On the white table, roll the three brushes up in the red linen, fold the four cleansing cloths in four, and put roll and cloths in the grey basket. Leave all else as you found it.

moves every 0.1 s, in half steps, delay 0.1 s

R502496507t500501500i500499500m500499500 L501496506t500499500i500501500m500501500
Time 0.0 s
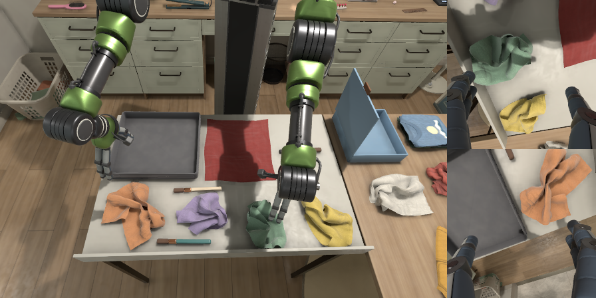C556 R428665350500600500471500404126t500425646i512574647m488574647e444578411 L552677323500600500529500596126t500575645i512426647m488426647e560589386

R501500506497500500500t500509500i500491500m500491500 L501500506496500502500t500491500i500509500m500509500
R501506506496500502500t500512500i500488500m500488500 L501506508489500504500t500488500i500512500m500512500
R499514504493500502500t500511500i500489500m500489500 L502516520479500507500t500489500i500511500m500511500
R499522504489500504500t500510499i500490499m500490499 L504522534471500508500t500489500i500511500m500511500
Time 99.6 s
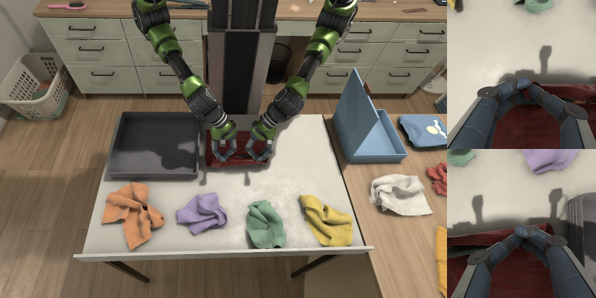C556 R509698371501594465400500497000t500494645i512499646m488505647e446612454 L543698371501594465400500498000t500516643i512504644m488502644e604613457

R500506523486500499500 L500508526487500500500
R500508523487500500500 L500508526487500500500
R498510522487500500500 L500510526487500500500
R499512520490500500500 L500512526488500498500
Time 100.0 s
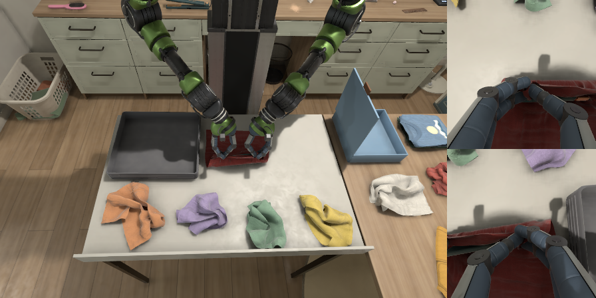C556 R509699374501591459400500497000t500494645i512499646m488505647e440610454 L543699375501591459400500497000t500516643i512504644m488502644e609611457

R499514520490500500500 L500512523490500500500
R498514519490500500500 L500514523490500500500
R499516517490500500500 L499516520492500501500
R499516514491500498500 L498516519492500501500
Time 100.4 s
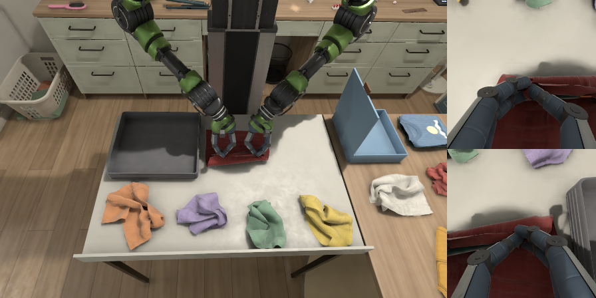C556 R509701377501588453400500497000t500494645i512499646m488505647e433609450 L543702379502588453400500497000t500516643i512504644m488502644e618609452

R500516513493500499500 L498514516
R501512508 L497512513494500501500t500490497i500507497m500506498
R501508508 L498508509i500507496m500506497
Li500508496
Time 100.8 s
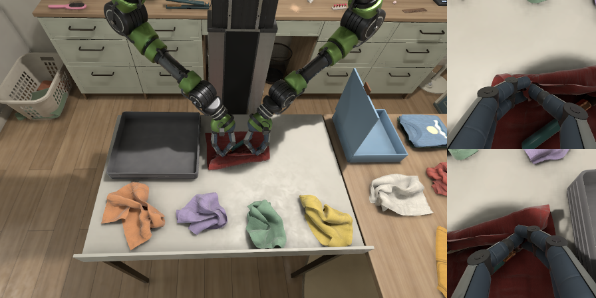C556 R509703379501587451400500497000t500495645i512499646m488505647e430609446 L543704381501587450400500497000t500516644i512504645m488502645e622609447

R500502503 L500502503t500489496m500507496
Lm500508496
Lt500488495
Li500509495
hold
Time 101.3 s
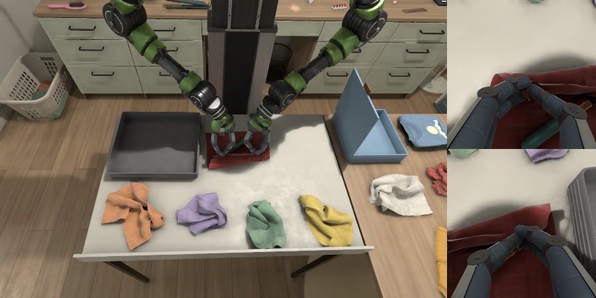C556 R509704379501587450400500497000t500495645i512499646m488505647e429609445 L543704381501587450400500497000t500516644i512504645m488502645e622609447

Lm500509496
hold
R500494497503500500500 L501494496504500498500t500487495
R499488492507500501500 L502488491508500499500
R501480483513500500500 L502480481516500500500
R501476476520500501500 L499474476520500501500
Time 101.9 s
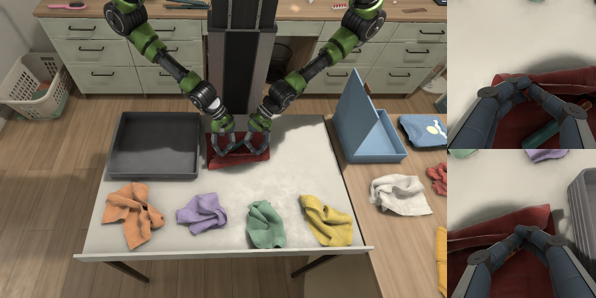C556 R509703378501588452400500498000t500495645i512499646m488505647e432609448 L544703380502588452400501497000t500516644i512504645m488503645e620609451

R505476468523498500500 L498476470524500501500
R504478463526498500500 L496480466524502501500
R504482457526498500500 L499486463526500503500m500509495
R502486456526500500500 L500488462524500501500
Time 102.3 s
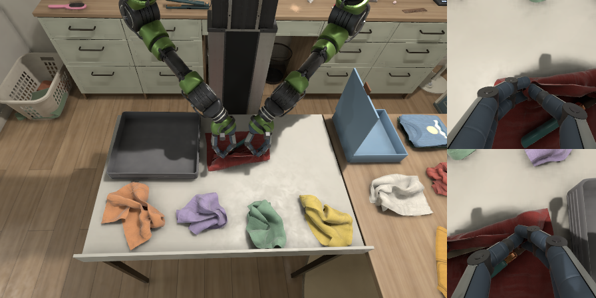C556 R509699374501593464400500497000t500495645i512499646m488505647e444612454 L543700376502593464400501497000t500516644i512504645m488503645e608611457

R500492454524500501500 L500494462524500501500
R500496454524500501500 L503496461524500501500
R500502454522500502500 L501504463523500500500
R501508457522500502500 L503508464521500499500
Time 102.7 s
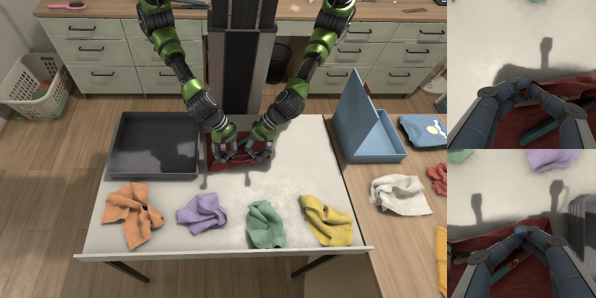C556 R510698367501597477400500497000t500495645i512499646m488505647e455616450 L543699370500597477400500497000t500516644i512504645m488503645e597615455

R501516460520500501500 L500516464520500501500
R503520461520500501500 L502520466520500501500
R503524464517500501500 L502524466518500499500
R503526467517500501500 L502526468518500499500
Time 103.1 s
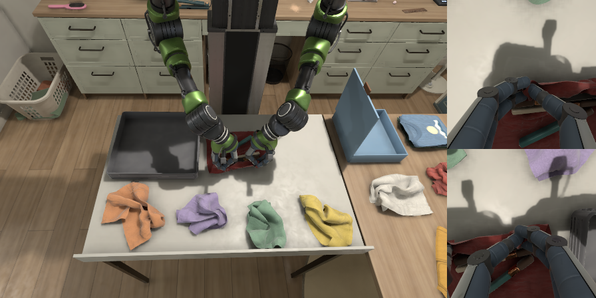C556 R510701360501599488400500497000t500495645i512499646m488505647e462620441 L544701365500599488400500497000t500516644i512504645m488503645e590619447

R501526473517500501500 L500528474516500500500
R500524477514500501500 L499528479514500501500
R500520484510500500500 L500524484510500500500
R500516490507500501500 L500518490507500501500
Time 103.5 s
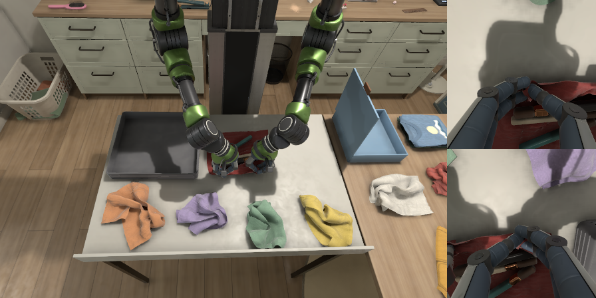C556 R510705356500600497400500497000t500495645i512499646m488505647e465621433 L544706360500600498400500497000t500516644i512504645m488503645e586621439

hold
R500504500
hold
hold
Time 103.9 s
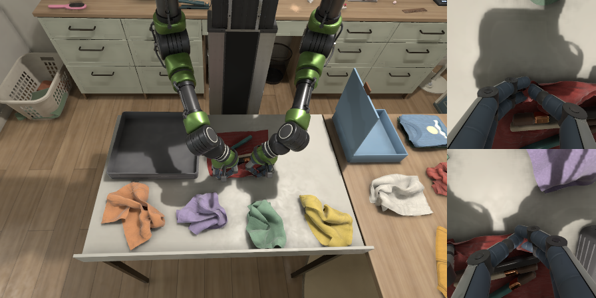C556 R510707355500600500400500497000t500495645i512499646m488505647e466622431 L544708359500600500400500497000t500516644i512504645m488503645e585621437

Lt500491496i500504497m500504497
Lt500505500i500484502m500484502
Lt500522502i500468503m500468503
Lt500529503i500462503m500463503
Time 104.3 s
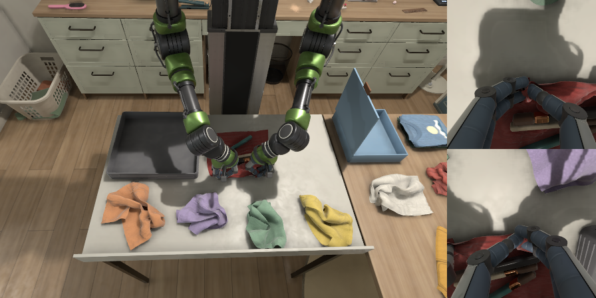C556 R510707355500600500400500497000t500495645i512499646m488505647e466622431 L544708359500600500400500497002t500516643i512498645m488497645e585621437

hold
L500500503t500512500i500478499m500479499
hold
hold
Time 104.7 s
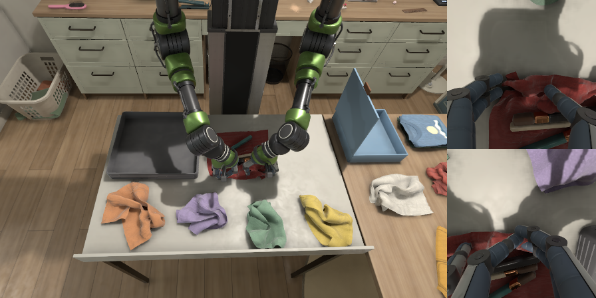C556 R510707355500600500400500497000t500495645i512499646m488505647e466622431 L544708359500600500400500497066t500544646i512460647m488460647e585621437

hold
L500500500
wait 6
R498498499 L500494503
R499496494 L500488503
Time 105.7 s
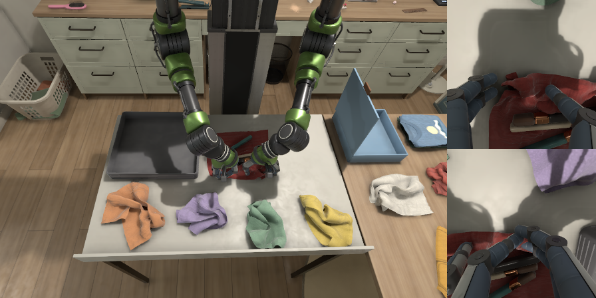C556 R510707355500600500400500497000t500495645i512499646m488505647e466622431 L544708359500600500400500497070t500544646i512457647m488457647e585621437

R498492486 L502478504
R498490480500502500500 L501470506
R497490475 L501464508
R498494470 L500462513
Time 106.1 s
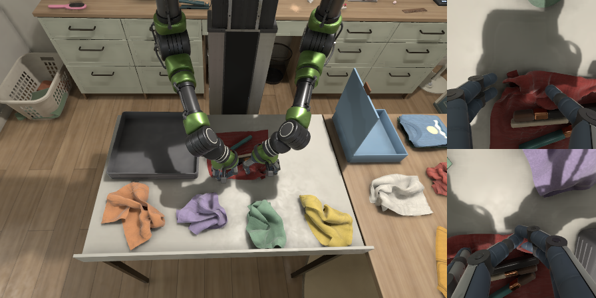C556 R510706353500600500400500497000t500495645i512499646m488505647e467622430 L544705360500600500400500497070t500544646i512457647m488457647e586621438

R499496469 L495462516498502499500
R501498467 L488464521
R501500470 L483470525497504500500
R500500472 L482476526496504499500
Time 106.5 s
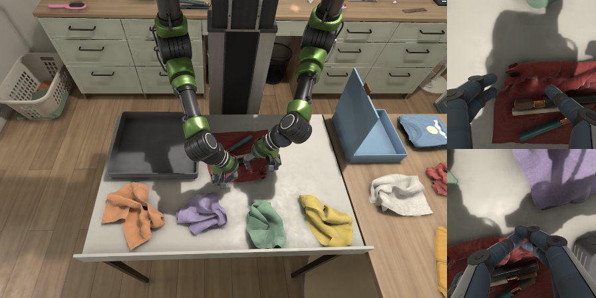C556 R510705347500600500400500498000t500495645i512499646m488505647e469622425 L543699362500600499400500498070t500544646i512457647m488457647e588620442

R500502477 L484482523494504501500
R501502483 L487488520
R502500488 L492492514497502500500
R499500494
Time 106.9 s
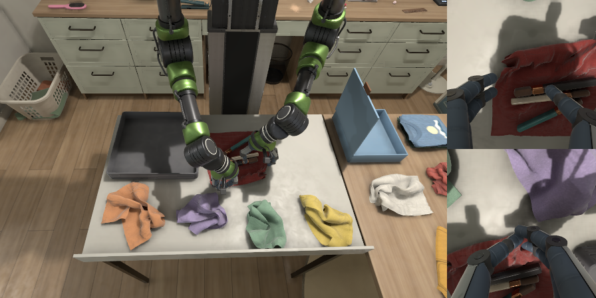C556 R510706343500600500400500498000t500495645i512499646m488505647e470623422 L541696365500600497400500500070t500544646i512457647m488457647e590619444

L498498503
hold
hold
hold
L496498505498508499500t500504500i500496500m500496500
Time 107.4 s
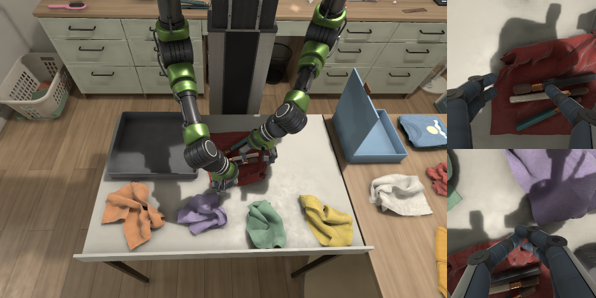C556 R510706342500600500400500498000t500495645i512499646m488505647e470623421 L540695366500600496400500500070t500544646i512457647m488457647e591619445

L495498509497518498500t500513500i500487500m500487500
L493498512494530498500t500520500i500480500m500480500
L490498515492538497500t500524500i500477500m500477500
L488498516492542497500
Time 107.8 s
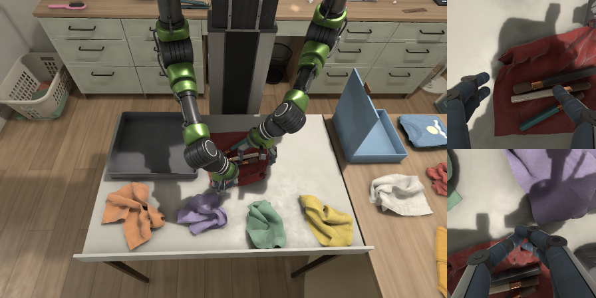C556 R510706342500600500400500498000t500495645i512499646m488505647e470623421 L539695367501600494401502514108t500563646i512438647m488438647e591619445

L486498517492544494500i500491499m500491499
L486500517494544495500
L486500517494546495500
L486500517495546496500m500499500
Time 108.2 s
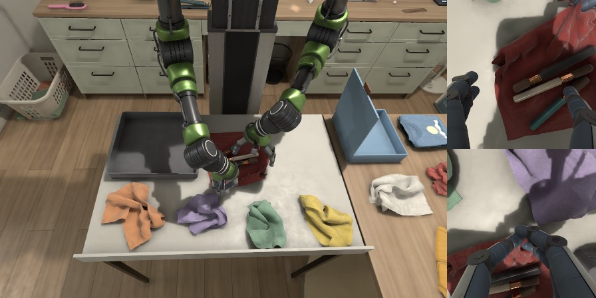C556 R510706342500600500400500498000t500495645i512499646m488505647e470623421 L537695369502599490406505535125t500572646i512430647m488430647e592619444

L485498519495546496500
L484498520498546496500
L484498520498546496500
L484500520500546497500
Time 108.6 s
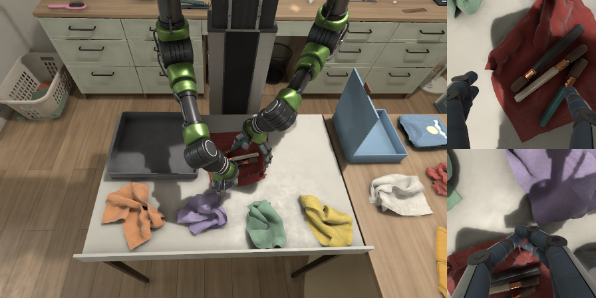C556 R510706342500600500400500498000t500495645i512499646m488505647e470623421 L534695372501599487421509560126t500572646i512429646m488429647e593620441

L482500519500546497500
L481502521501546496500
L479502519501546496500
L478506521504546495500
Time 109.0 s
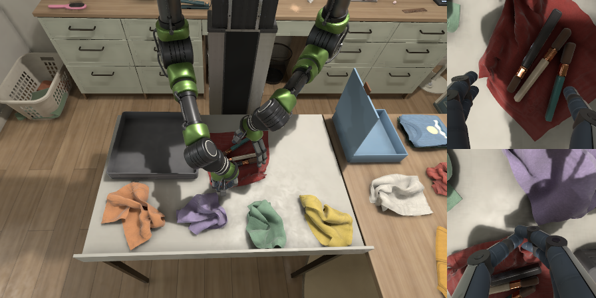C556 R510706342500600500400500498000t500495645i512499646m488505647e470623421 L532695375499599486437510577126t500572646i512429646m488429647e592620439

L478506521504546495500
L478508521504546495500
L478510521504546495500
L479514519507546495500
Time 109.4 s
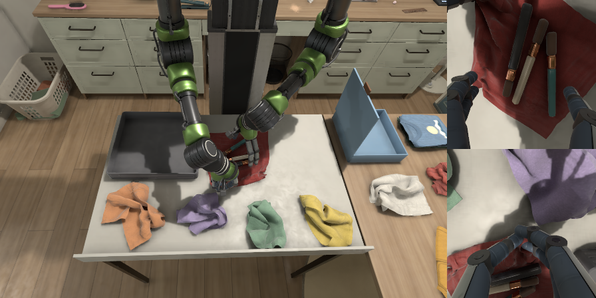C556 R510706342500600500400500498000t500495645i512499646m488505647e470623421 L528697378499599488459510591126t500572646i512429646m488429647e591621434

L481518518507546495500
L482524516508544493500
L483530515509540495500
L488538511511532496500
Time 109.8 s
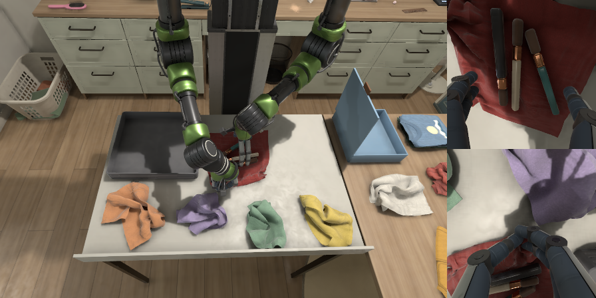C556 R510706342500600500400500498000t500495645i512499646m488505647e470623421 L525700381499600492484508598126t500572646i512429646m488429647e587622429

L494540508510522497500
L496536505508512499500
L499528502506508499500
L499516502
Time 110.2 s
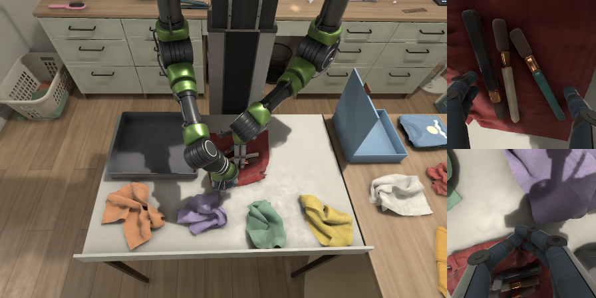C556 R510706342500600500400500498000t500495645i512499646m488505647e470623421 L524707382500600498497502600126t500572646i512429646m488429647e582623423

hold
hold
hold
hold
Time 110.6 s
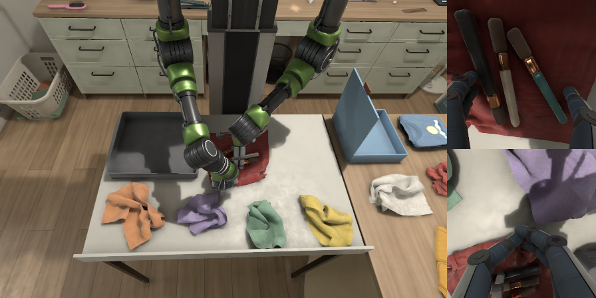C556 R510706342500600500400500498000t500495645i512499646m488505647e470623421 L524708382500600499498501600126t500572646i512429646m488429647e581623423

L500500500
L501500498
L501502496499498502500
L502502494
L501506496
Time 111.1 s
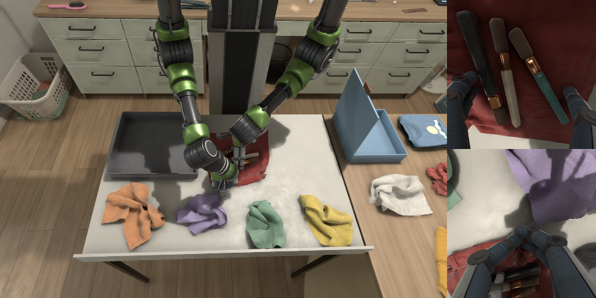C556 R510706342500600500400500498000t500495645i512499646m488505647e470623421 L524708381500600498497502600126t500572646i512429646m488429647e581623423

L501506498
L500506500501500498500
L500504500
hold
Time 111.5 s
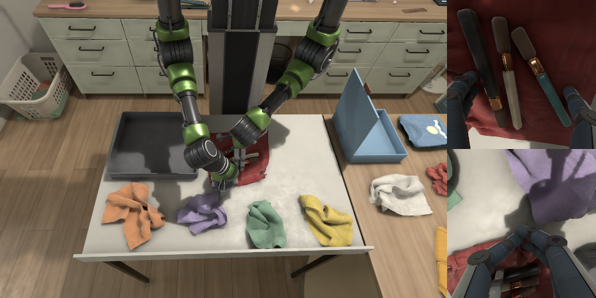C556 R510706342500600500400500498000t500495645i512499646m488505647e470623421 L524709381500600499497501600126t500572646i512429646m488429647e581623422

L500502503502500501500
hold
hold
hold
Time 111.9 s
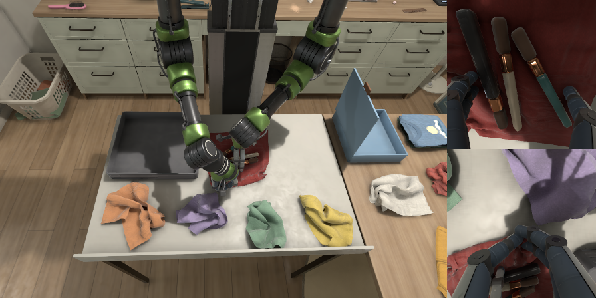C556 R510706342500600500400500498000t500495645i512499646m488505647e470623421 L524709381500600499497501600126t500572646i512429646m488429647e580623422

hold
Lt500492500i500509500m500508500
Lt500488500i500513500m500512500
Lt500489500i500512500m500511500
Lt500489500i500512500m500511500
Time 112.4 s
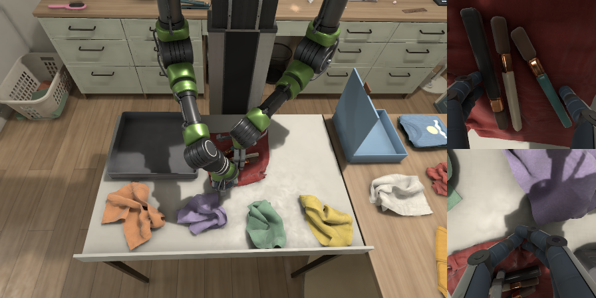C556 R510706342500600500400500498000t500495645i512499646m488505647e470623421 L524709381500600499497501600108t500563646i512439647m488438647e580623422

Lt500489500i500512500m500511500
Lt500489500i500499500m500511500
Lt500490500m500511500
Lt500489500m500511500
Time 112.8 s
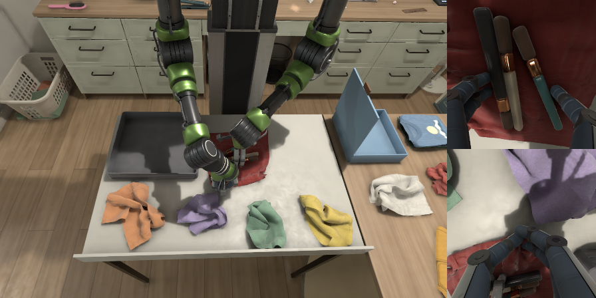C556 R510706342500600500400500498000t500495645i512499646m488505647e470623421 L524709381500600499497501600084t500549646i512444647m488452647e580623422

Lt500489500m500511500
Lt500489500m500512500
Lt500489500m500512500
Lt500488500m500512500
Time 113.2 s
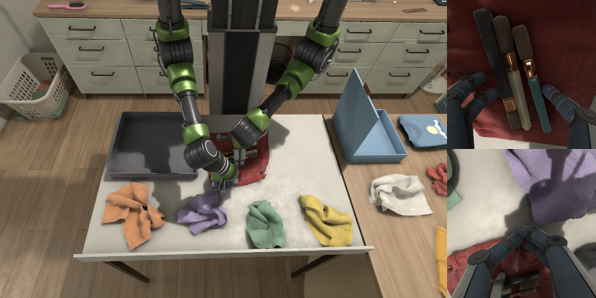C556 R510706342500600500400500498000t500495645i512499646m488505647e470623421 L524709381500600499497501600066t500537646i512442647m488465647e580623422

Lt500497499i500506500m500502499
Lt500494498i500511500m500505499
Lt500491497i500513500m500508498
Lt500491498
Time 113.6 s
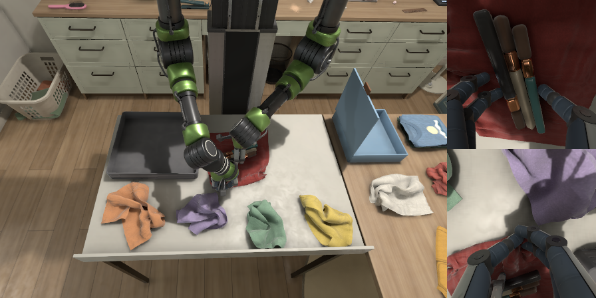C556 R510706342500600500400500498000t500495645i512499646m488505647e470623421 L524709381500600499497501600055t500531645i512451646m488467647e580623422

Lt500491498i500506500m500509498
Li500504501m500510499
Li500503500m500511498
Lt500492499i500503500
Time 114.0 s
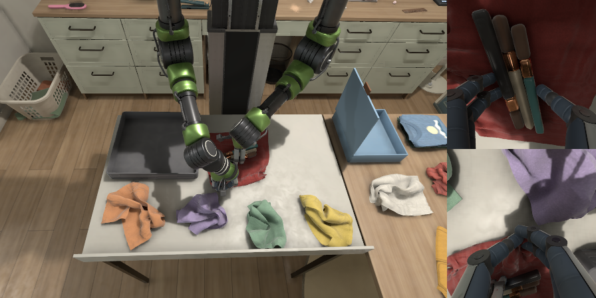C556 R510706342500600500400500498000t500495645i512499646m488505647e470623421 L524709381500600499497501600052t500530644i512456647m488466647e580623422

hold
hold
Lt500491499
Lm500512498
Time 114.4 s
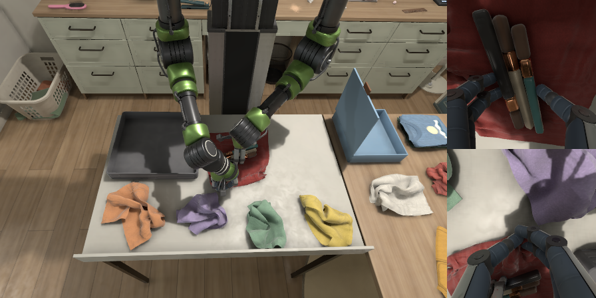C556 R510706342500600500400500498000t500495645i512499646m488505647e470623421 L524709381500600499497501600051t500530645i512457647m488466647e580623422

Lt500491498
Li500503500
hold
hold
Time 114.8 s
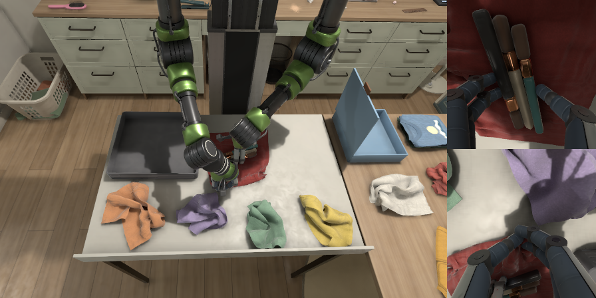C556 R510706342500600500400500498000t500495645i512499646m488505647e470623421 L524709381500600499497501600051t500529645i512457647m488466647e580623422

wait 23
L500498503
hold
L501500506
L501500506
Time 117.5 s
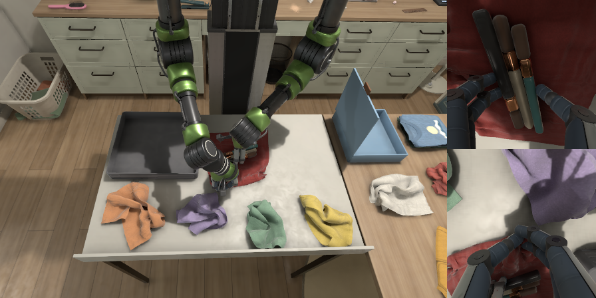C556 R510706342500600500400500498000t500495645i512499646m488505647e470623421 L524709381500600499497501600051t500529645i512457647m488466647e581623422

hold
L501500506498500499500
hold
hold
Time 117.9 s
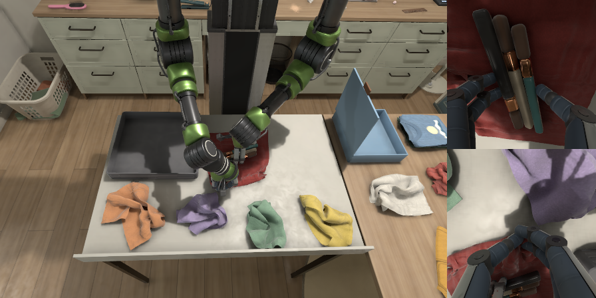C556 R510706342500600500400500498000t500495645i512499646m488505647e470623421 L524709382500600499497501600051t500529645i512457647m488466647e581623422

L500500503
hold
L501500506
hold
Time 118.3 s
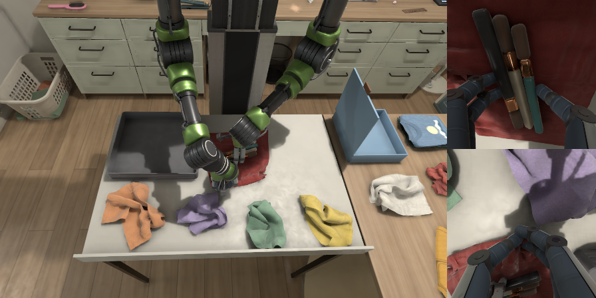C556 R510706342500600500400500498000t500495645i512499646m488505647e470623421 L524709382500600499497501600051t500529645i512457647m488466647e581623422

L501498506
hold
hold
L501500506
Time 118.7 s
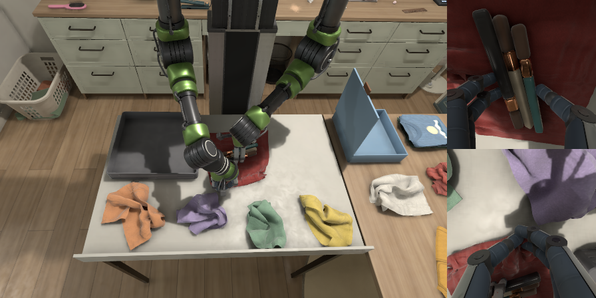C556 R510706342500600500400500498000t500495645i512499646m488505647e470623421 L524709382500600499497501600051t500529645i512457647m488466647e581623423

hold
hold
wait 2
L501500506
hold
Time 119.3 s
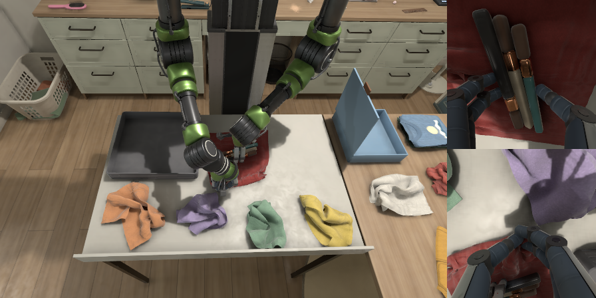C556 R510706342500600500400500498000t500495645i512499646m488505647e470623421 L524709383500600499497501600051t500529645i512457647m488466647e582623423

hold
hold
hold
hold
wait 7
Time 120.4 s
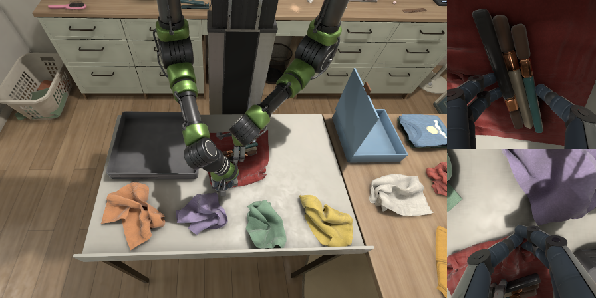C556 R510706342500600500400500498000t500495645i512499646m488505647e470623421 L524709383500600499497501600051t500529645i512457647m488466647e582623423

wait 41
L500500500500504500500
L500500500500508500500
L500500500500512500500
L502500501500514500500
L502500501500516500500
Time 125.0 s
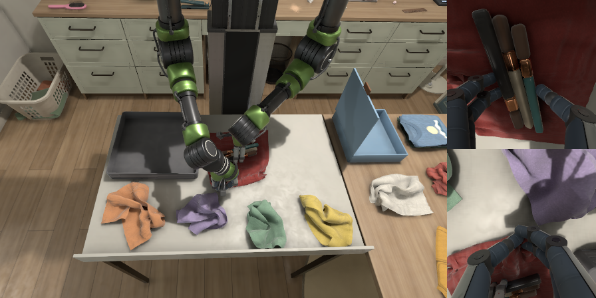C556 R510706342500600500400500498000t500495645i512499646m488505647e470623421 L524709383500600499502501600051t500529645i512457647m488466647e581623422

L500500500500518500500
L500500500500520500500
L500500500500520500500
L500500503500518500500
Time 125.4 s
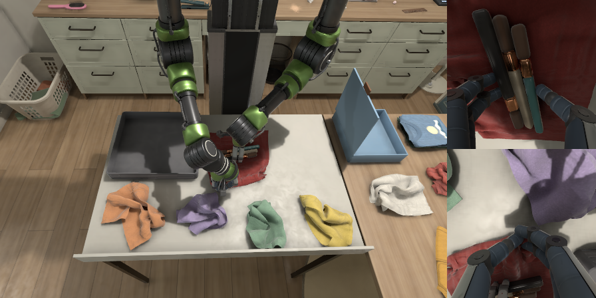C556 R510706342500600500400500498000t500495645i512499646m488505647e470623421 L524709383500600499513501599051t500529645i512457647m488466647e580623421

L500500503500516500500
L500500503500512500500
L502500501500508500500
hold
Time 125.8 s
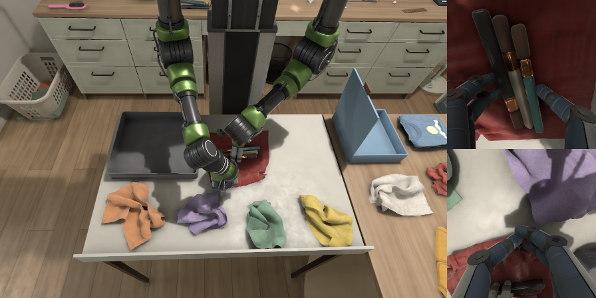C556 R510706342500600500400500498000t500495645i512499646m488505647e470623421 L524709383500600499520501598051t500529645i512457647m488466647e580623421

hold
hold
hold
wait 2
R500504500
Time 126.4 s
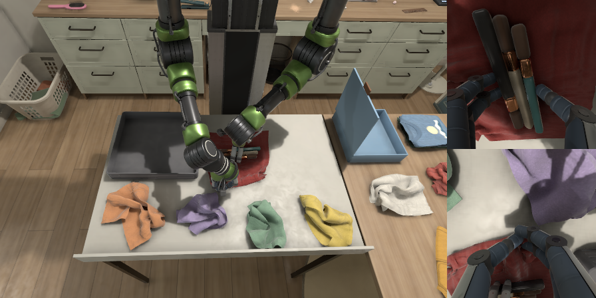C556 R510706342500600500400500498000t500495645i512499646m488505647e470623421 L524709383500600499521501598051t500529645i512457647m488466647e580623421

R501510498 Lt500496499i500502500m500509499
R500514497 L500500503500502500500t500506500i500501500m500499500
R500514497 Lt500514501i500499500m500492500
Lt500515501m500490500
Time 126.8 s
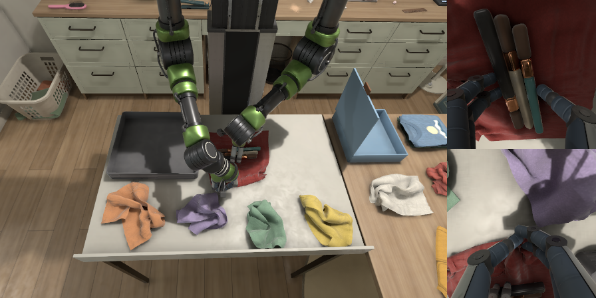C556 R510708342500600500400500498000t500495645i512499646m488505647e470623420 L524709383500600499521501598057t500535645i512457647m488464647e579623421

Li500499500
hold
hold
hold
hold
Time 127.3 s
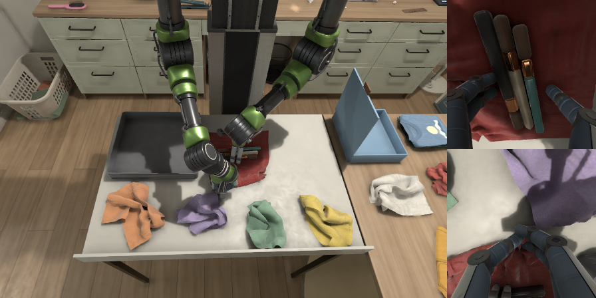C556 R510708342500600500400500498000t500495645i512499646m488505647e470623419 L524709383500600499522501598072t500546646i512456647m488456647e579623421

Rt500514493i500491495m500488494
Rt500502498i500504499m500499498
Rt500488500i500519501m500512500
Rt500485501i500516501m500512500
Rt500482501i500518501m500517500
Rt500490501m500510501
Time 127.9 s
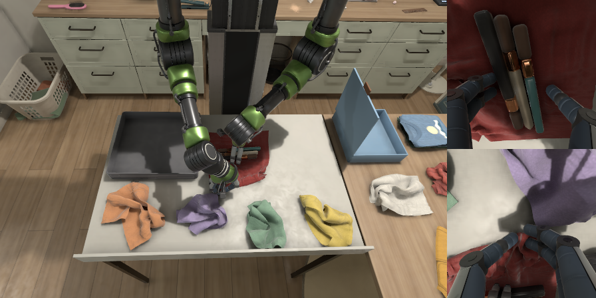C556 R510708342500600500400500498013t500484645i512514646m488514646e470623419 L524709383500600499522501598072t500546646i512456647m488456647e579623421

hold
hold
hold
hold
